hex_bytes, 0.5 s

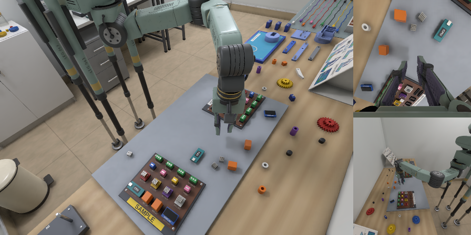R 103 493 378, 0 100 0, -99 0 15, 24. Base. Camera 570, -8 75 66, 99 10 0

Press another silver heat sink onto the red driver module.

ACF8A07FF7E0802CA8CC8800800800
